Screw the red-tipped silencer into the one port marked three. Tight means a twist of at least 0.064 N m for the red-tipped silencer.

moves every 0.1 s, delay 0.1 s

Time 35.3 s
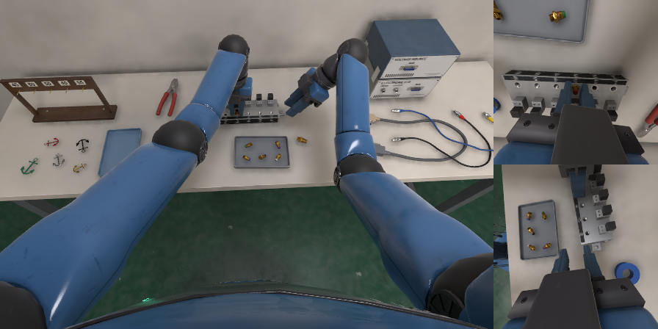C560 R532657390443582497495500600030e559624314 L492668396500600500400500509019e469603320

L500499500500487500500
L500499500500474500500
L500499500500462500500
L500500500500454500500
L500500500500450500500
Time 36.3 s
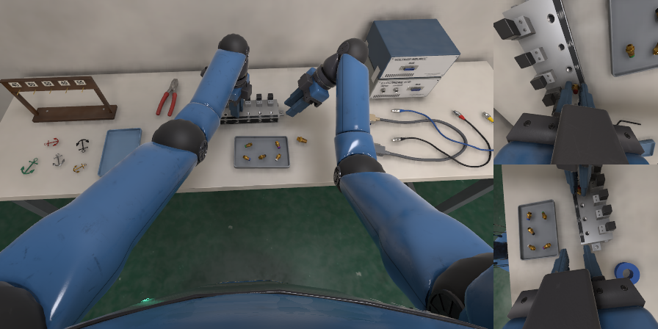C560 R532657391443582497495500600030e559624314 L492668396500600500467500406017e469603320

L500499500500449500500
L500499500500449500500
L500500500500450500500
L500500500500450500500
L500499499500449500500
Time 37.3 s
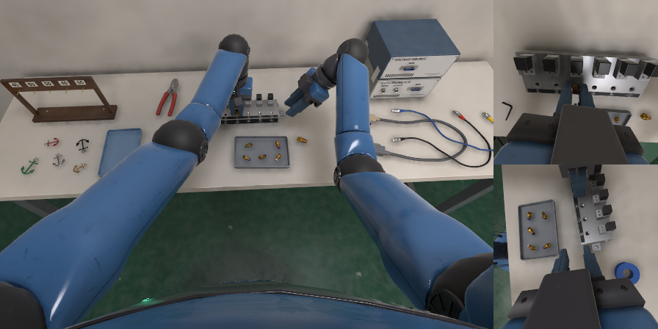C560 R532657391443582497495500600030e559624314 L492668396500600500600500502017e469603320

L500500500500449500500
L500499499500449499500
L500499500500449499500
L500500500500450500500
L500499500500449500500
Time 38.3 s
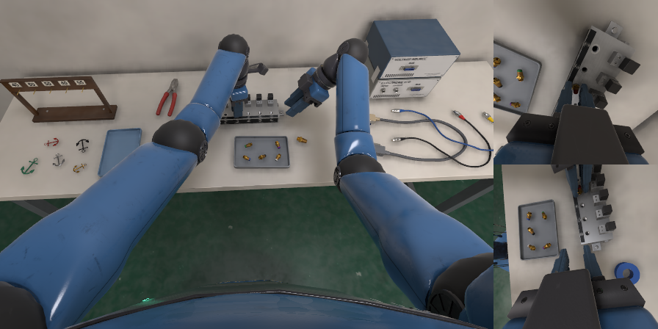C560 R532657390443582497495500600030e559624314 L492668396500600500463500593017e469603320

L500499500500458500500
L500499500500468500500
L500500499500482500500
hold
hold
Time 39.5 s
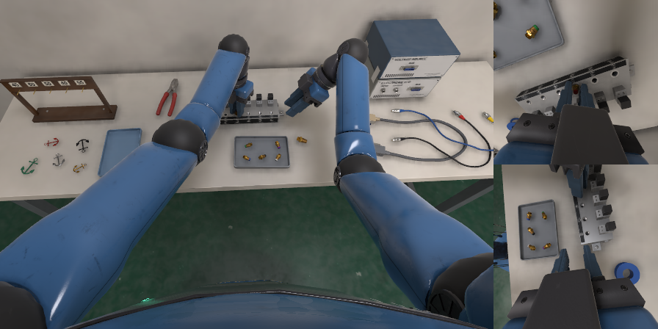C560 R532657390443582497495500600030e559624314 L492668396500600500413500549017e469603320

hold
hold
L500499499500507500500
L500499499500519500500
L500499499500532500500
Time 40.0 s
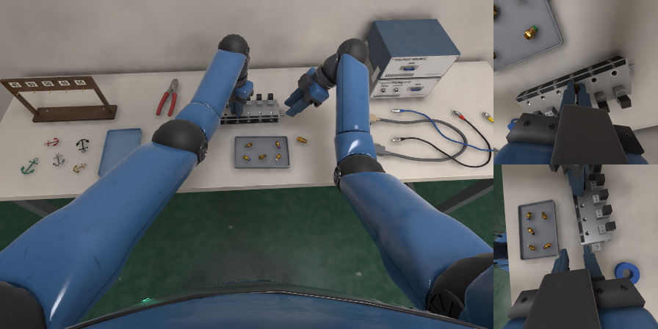C560 R532657390443582497495500600030e559624314 L492668396500600500415500552009e469603320

L500499499500543500500
L500499499500548500500
L500499499500550500500
L500499500500550500500
L500499500500551500500
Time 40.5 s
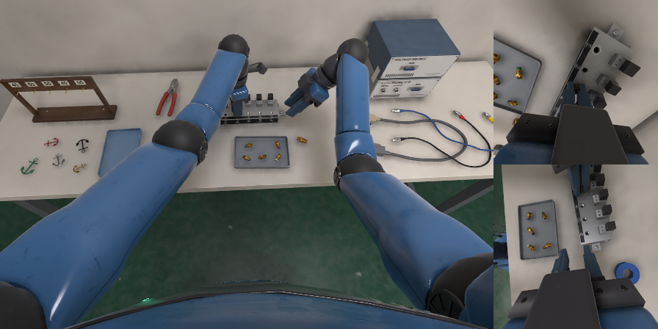C560 R532657390443582497495500600030e559624314 L492668396500600500477500597009e469603319

L500499500500551500500
L500499499500550500500
L500499499500550500500
L500499499500551500500
L500499500500551500500
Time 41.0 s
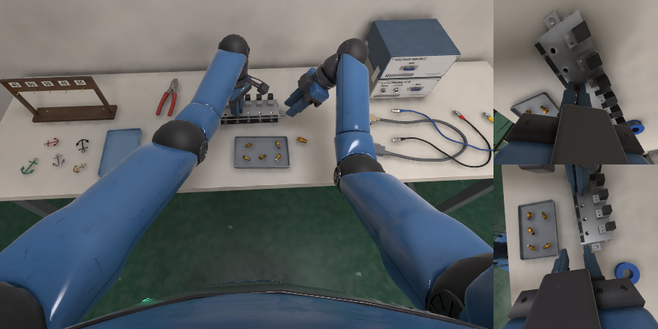C560 R532657390443582497495500600030e559624314 L492668396500600500567500574009e469603319

L500499500500550500500
L500499500500550500500
L500499500500551500500
L500499500500551500500
L500499500500551500500
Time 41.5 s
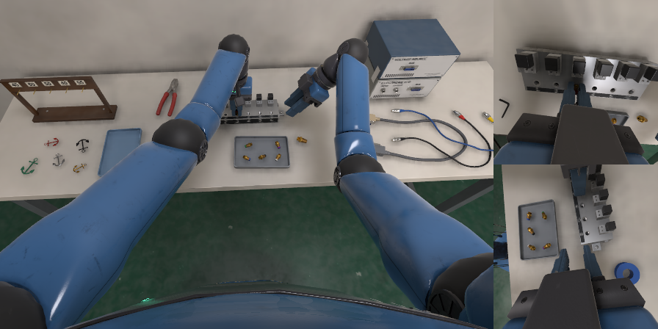C560 R532657391443582497495500600030e559624314 L492668396500600500599500487009e469603320

L500499500500551500500
L500499500500551500500
L500499500500550500500
L500499499500550500500
L500499499500551500500
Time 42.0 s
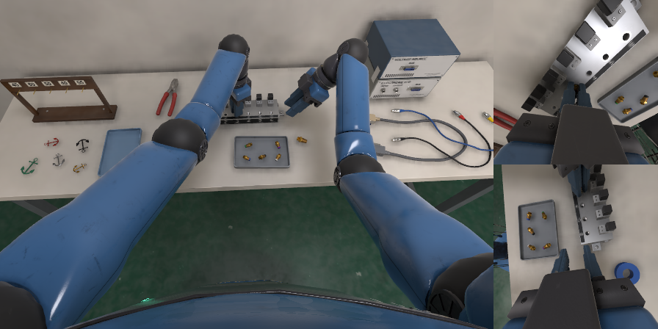C560 R532657390443582497495500600030e559624314 L492668396500600500547500411009e469603320

L500499499500551500500
L500499500500551500500
L500499500500550500500
L500499500500550500500
L500499499500551500500
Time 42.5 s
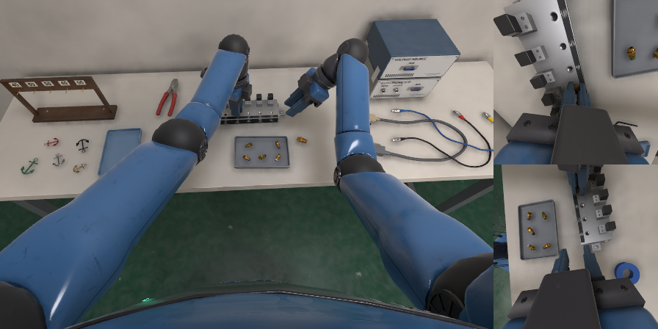C560 R532657390443582497495500600030e559624314 L492668396500600500454500411009e469603320

L500499499500551500500
L500499499500551500500
L500499499500546500500
L500499499500538500500
L500499499500525500510
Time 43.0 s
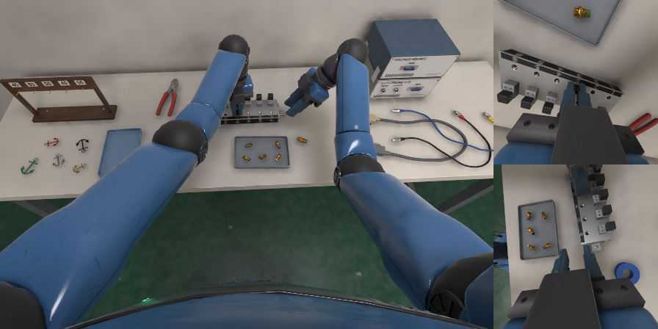C560 R532657390443582497495500600030e559624314 L492668396500600500401500485009e469603319

L500499499500511500508
hold
hold
hold
hold
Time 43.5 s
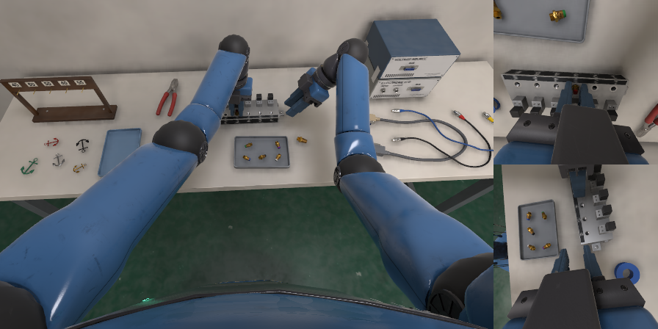C560 R532657390443582497495500600030e559624314 L492668396500600500400500508017e469604319

L500500500500493500500
L500500500500481500500
L500499500500468500500
L500499500500457500500
L500500500500451500500
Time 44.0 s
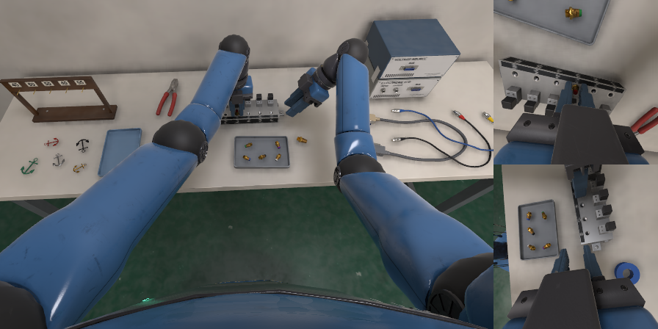C560 R532657390443582497495500600030e559624314 L492668396500600500402500481017e469603320

L500500500500449500500
L500499500500449500500
L500499500500450500500
L500500500500450500500
L500500499500449500500
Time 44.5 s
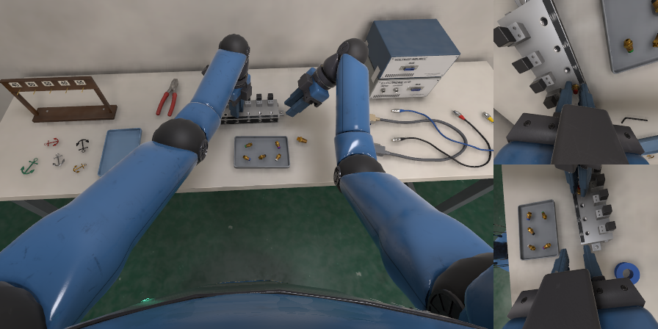C560 R532657391443582497495500600030e559624314 L492668396500600500459500409017e469603320

L500499499500449500500
L500500500500450500500
L500500500500450500500
L500499500500449500500
L500499499500449500500
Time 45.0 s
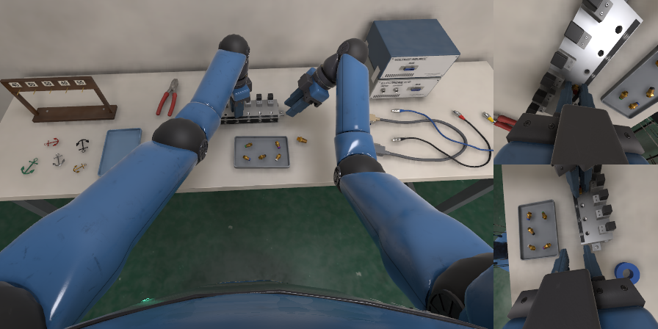C560 R532657391443582497495500600030e559624314 L492668396500600500551500414017e469603320

L500500499500449500500
L500500500500449500500
L500499500500450500500
L500499500500450500500
L500500499500449500500
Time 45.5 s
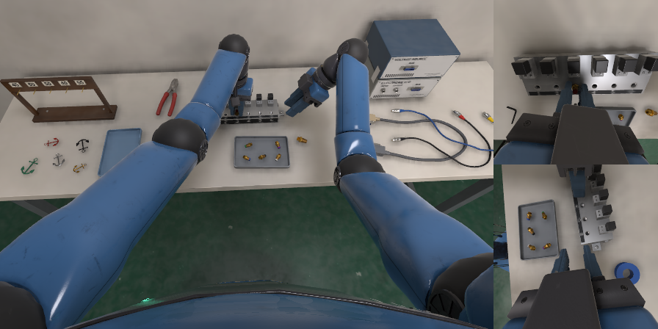C560 R532657391443582497495500600030e559624314 L492668396500600500600500493017e469603320

L500500500500449500500
L500500500500449500500
L500499500500449500500
L500499499500450500500
L500500500500450500500
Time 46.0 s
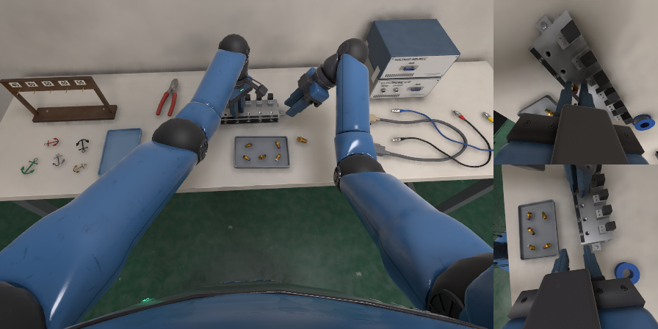C560 R532657390443582497495500600030e559624314 L492668396500600500562500579017e469603320

L500500500500449500500
L500499500501449500500
L500500499501449500500
L500500499500450500500
L500499500500450500500
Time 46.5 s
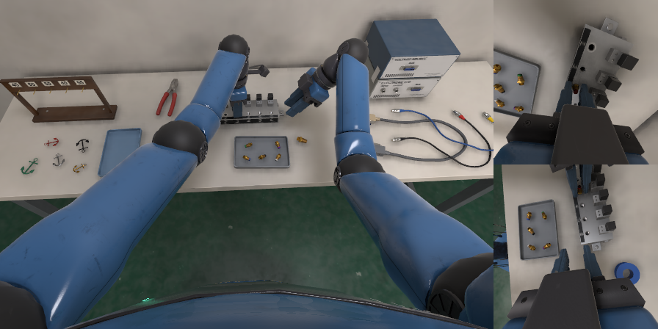C560 R532657390443582497495500600030e559624314 L492668396500600500471500596017e469604319

L500499500500454500500
L500500500500462500500
L500500500500475500500
L500499500500489500500
L500499500500497500500
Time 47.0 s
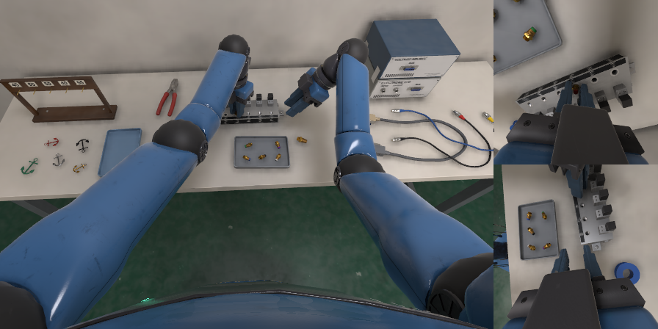C560 R532657390443582497495500600030e559624314 L492668396500600500413500550017e469603320

hold
hold
L500500499500501500483
hold
L500500500500500500500
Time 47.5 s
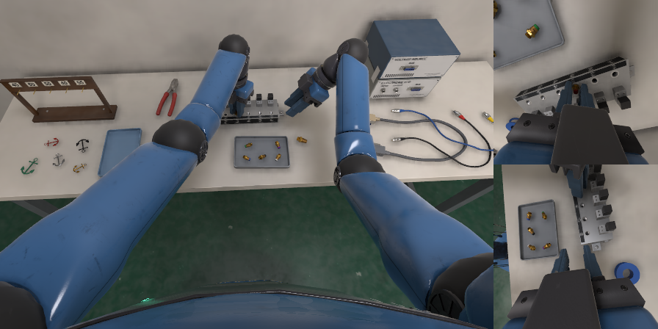C560 R532657390443582497495500600030e559624314 L492668396500600500412500548017e469603320

hold
hold
hold
L500499500500507500500
L500499500500519500500
L500499500500532500500
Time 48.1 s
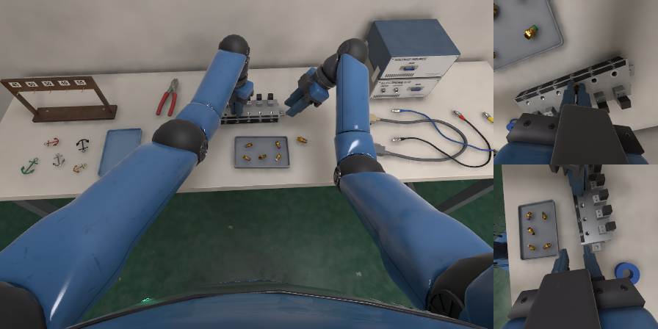C560 R532657391443582497495500600030e559624314 L492668396500600500414500551009e469603320

L501499500500543500500
L501499500500549500500
L501499500500551500500
L501499499500551500500
L500499499500550500500
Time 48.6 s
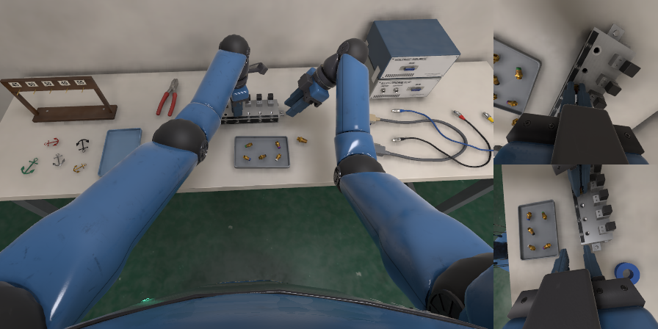C560 R532657390443582497495500600030e559624314 L492668396500600500477500597009e469603320

L500499499500550500500
L500499499500551500500
L501499499500551500500
L501499499499551500500
L501499499499551500500
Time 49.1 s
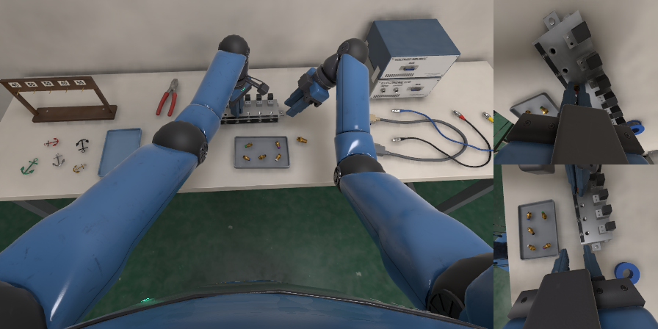C560 R532657390443582497495500600030e559624314 L492668396500600501567500575009e469604319

L500499499500551500500
L500499499500550500500
L500499499500550500500
L500499499500551500500
L500499499500551500500
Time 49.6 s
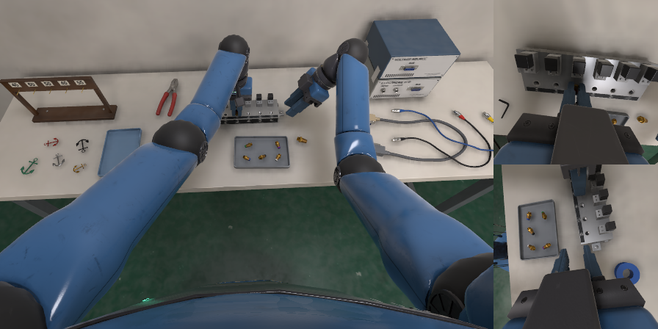C560 R532657390443582497495500600030e559624314 L492668396500600500599500488008e469604319

L500499499500551500500
L500499499500551500500
L500499499500550500500
L500499499500550500500
L500499499500551501500
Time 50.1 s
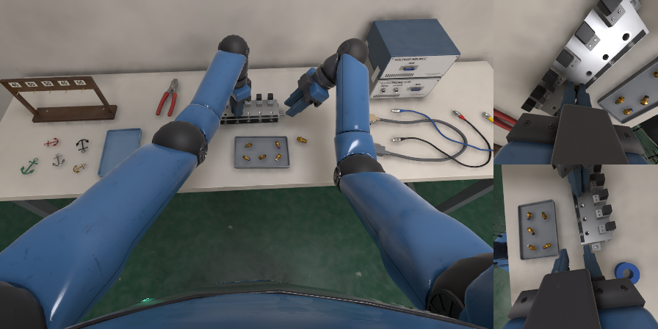C560 R532657390443582497495500600030e559624314 L492668396500600500546500411008e469604319

L500499499500551501500
L500499499500551500500
L500499500500551500500
L500499500500551500500
L500499500500551500500
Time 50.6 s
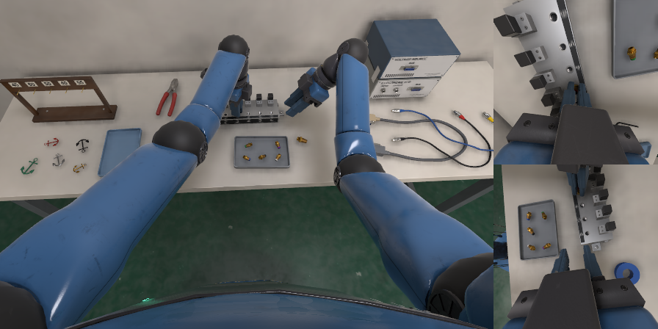C560 R532657390443582497495500600030e559624314 L492668396500600500453500412008e469604319

L500499500500550500500
L500499500500550500500
L500499500500546500500
L500499500500538500500
L500499500500526500512
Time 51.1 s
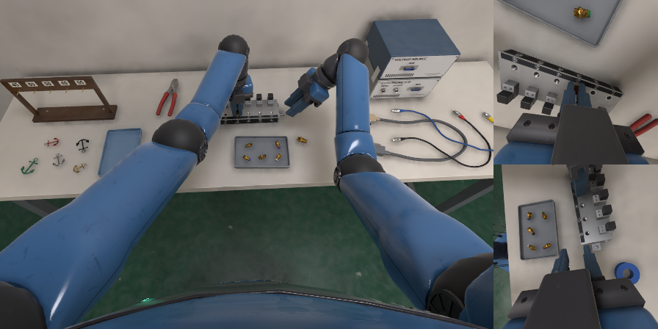C560 R532657390443582497495500600030e559624314 L492668396500600500401500485008e469603320

hold
L500499500500503500500
hold
hold
L500500499
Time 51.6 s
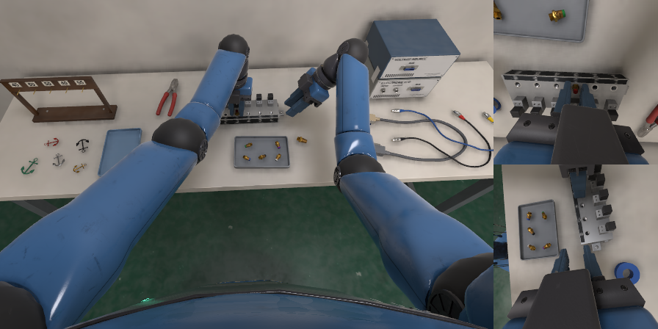C560 R532657391443582497495500600030e559624314 L492668396500600500400500509020e469603320

L500500499500492500500
L500500499500480500500
L500500500500468500500
L500500500500457500500
L500500500500451500500
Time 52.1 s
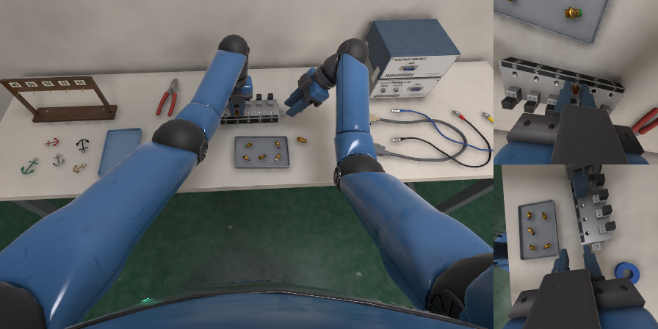C560 R532657390443582497495500600030e559624314 L492668396500600500402500481020e469603320

L500500499500450500500
L500500500500450500500
L500500500500449500500
L500500500500449500500
L500500499500449500500
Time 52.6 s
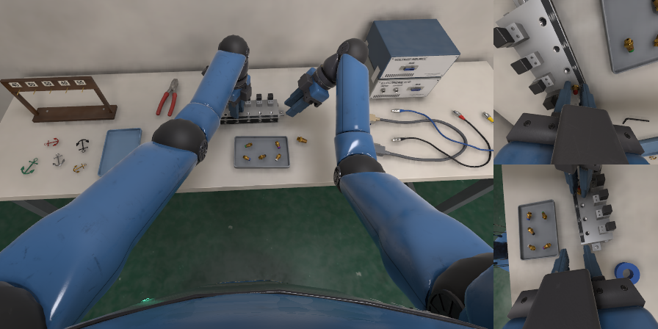C560 R532657390443582497495500600030e559624314 L492668396500600500458500409020e469603320

L500500499500450500500
L500500500500450500500
L500500500500449500500
L500500500500449500500
L500500499500449500500
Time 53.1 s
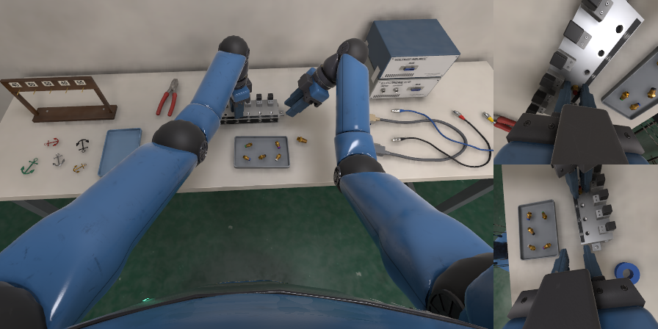C560 R532657391443582497495500600030e559624314 L492669396500600500551500414020e469603320

L500499500500449500500
L500500500500450500500
L500500500500450500500
L500500500500449500500
L500499500500449499500
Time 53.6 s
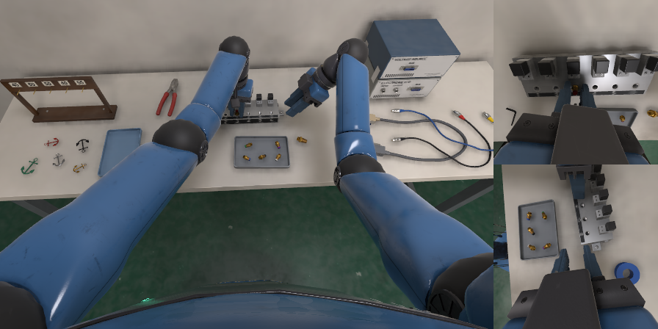C560 R532657391443582497495500600030e559624314 L492669396500600500600500493020e469603320

L500500499500450499500
L500501499500450500500
L500500500500449500500
L500499500500449500500
L500500500500449500500
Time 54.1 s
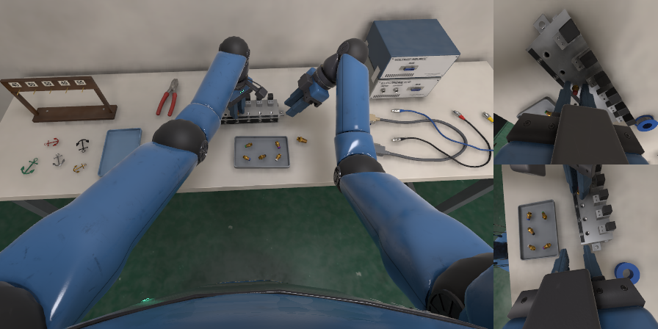C560 R532657391443582497495500600030e559624314 L492669396500600500563500578020e469603320

L500500500500449500500
L500500500500450500500
L500500499500450500500
L500500499500449500500
L500500499500449500500
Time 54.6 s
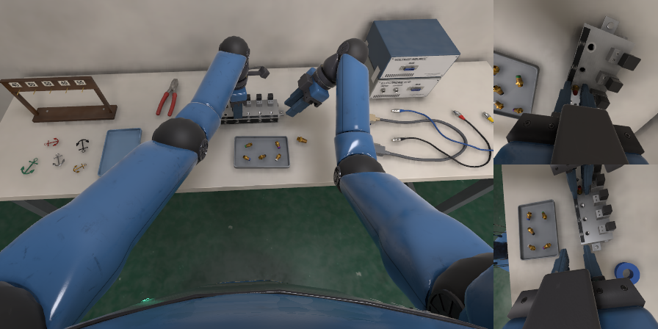C560 R532657390443582497495500600030e559624314 L492669396500600500472500596020e469603320

L500500500500454500500
L500500500500462500500
L500500500500475500500
L500500500500489500500
hold
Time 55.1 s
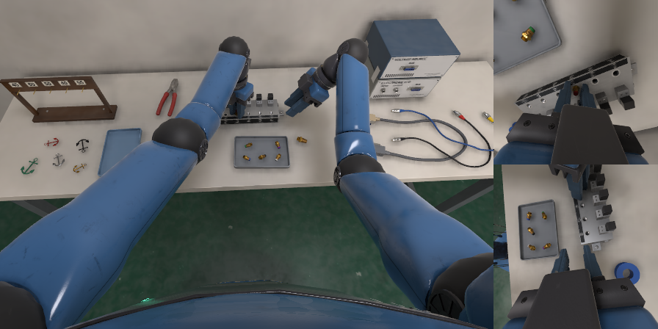C560 R532657390443582497495500600030e559624314 L492669396500600500413500549020e469602320

hold
L499499499500500500480
hold
L500500500
hold
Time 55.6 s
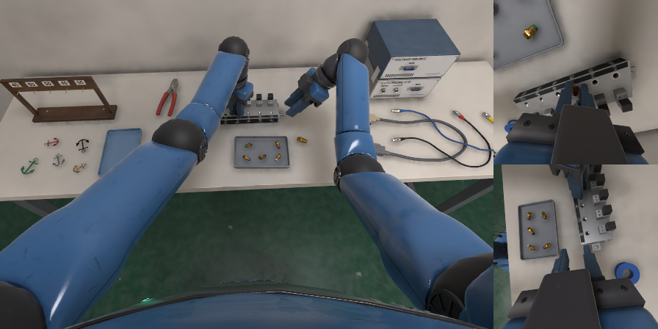C560 R532657390443582497495500600030e559624314 L492669396500600500412500548012e469603320

hold
hold
hold
hold
L501500500501513500500
L501500500501528500500
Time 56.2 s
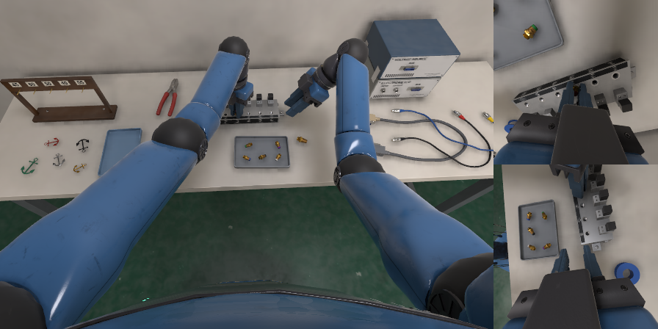C560 R532657391443582497495500600030e559624314 L492669396500600500413500550011e469602320

L501500500500539500500
L501500500500547500500
L501500500500550500500
L501500500500551500500
L501500500500551500500
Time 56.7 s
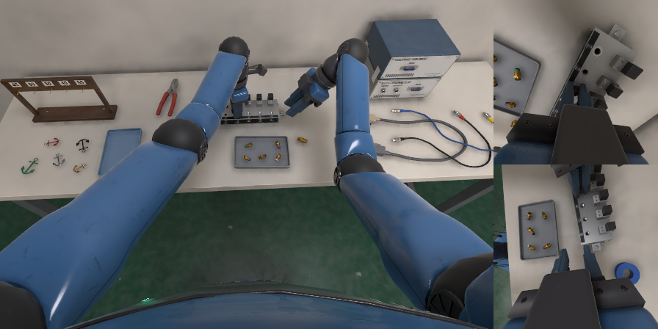C560 R532657391443582497495500600030e559624314 L492669396500600500477500597011e469603320

L501500500500551500500
L501500499500551500500
L501500499500551500500
L501500499500551500500
L501500499500551500500
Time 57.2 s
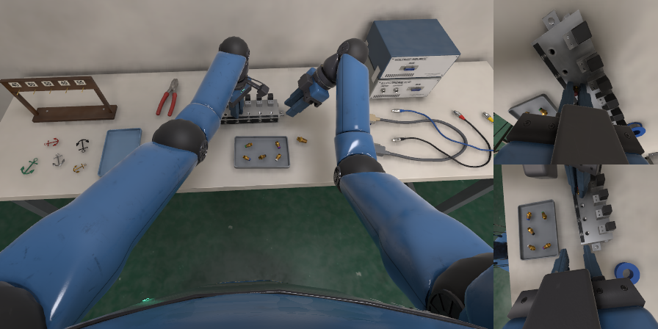C560 R532657390443582497495500600030e559624314 L492669396500600500567500574011e469603320

L501500499500551500500
L501500499499551500500
L501500499499551500500
L501500499500551500500
L500500499500551500500
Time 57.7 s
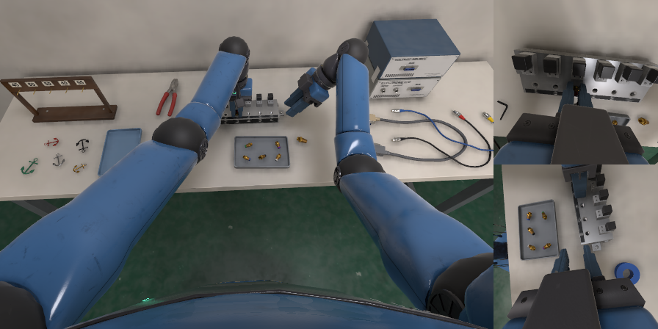C560 R532657390443582497495500600030e559624314 L492669396500600500599500488012e469602320

L500500499500548500500
L500500499500536500500
L500500499500524500500
L500500499500518500500
L500500499500517500500
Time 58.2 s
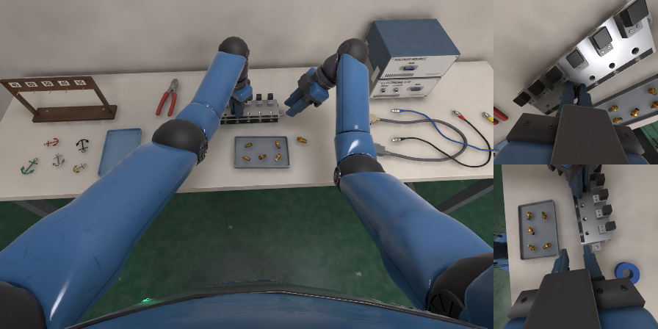C560 R532657390443582497495500600030e559624314 L492669396500600500569500427011e469603320

L500500499500517500500
L500500499500519500500
L500500499500531500500
L500500499500543500500
L500500499500546500500
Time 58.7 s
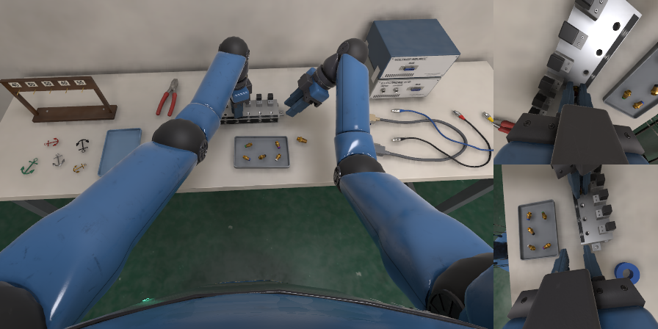C560 R532657390443582497495500600030e559624314 L492669396500600500528500404011e469603320

L499500499500545501500
L499500499500540501500
L499500500500535500500
L500500500500529500500
L500500500500523500500
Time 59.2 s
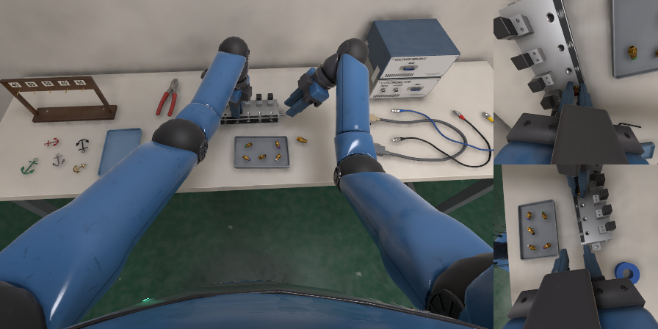C560 R532657390443582497495500600030e559624314 L492669396500600500455500411011e469603320

L500500500500515500500
L500500500500500500500
hold
hold
hold
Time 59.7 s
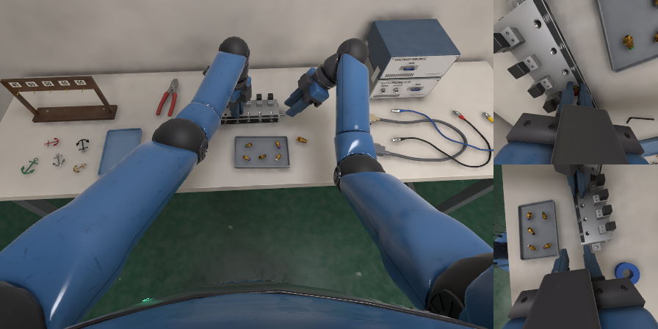C560 R532657391443582497495500600030e559624314 L492669396500600500445500417012e469603320

hold
L500500500500500500518
hold
hold
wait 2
L500497500
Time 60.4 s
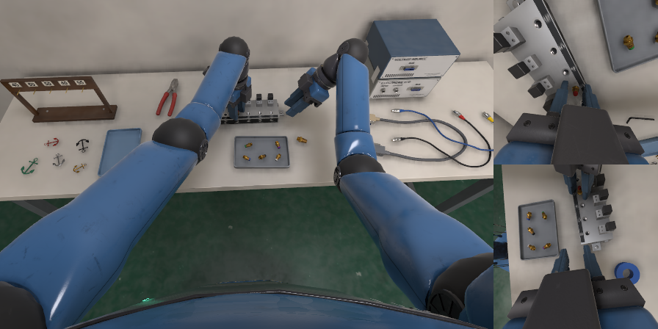C560 R532657391443582497495500600030e559624314 L492669396500600500445500417030e469603320

L500492500
L500484500
L500476500
L500471500
L500468500
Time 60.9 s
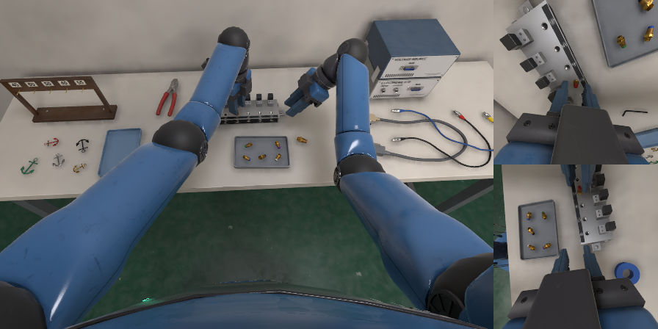C560 R532657390443582497495500600030e559624314 L492661396500600500445500417030e469603320

L500472499
L500481499
L500490500
hold
hold
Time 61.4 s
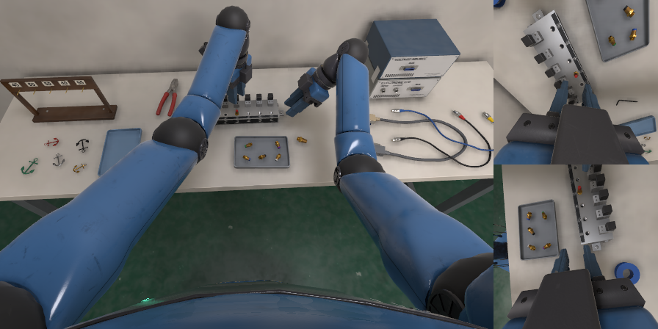C560 R532657391443582497495500600030e559624314 L492650396500600500445500417030e469602320

hold
hold
hold
hold
hold
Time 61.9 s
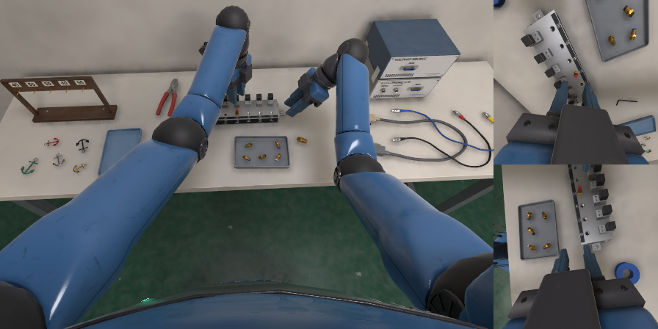C560 R532657390443582497495500600030e559624314 L492651396500600500445500417030e469602320

hold
hold
hold
hold
hold
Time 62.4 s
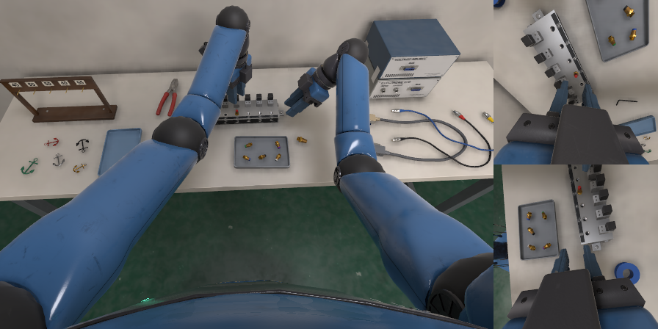C560 R532657390443582497495500600030e559624314 L492651396500600500445500417030e469602320

done
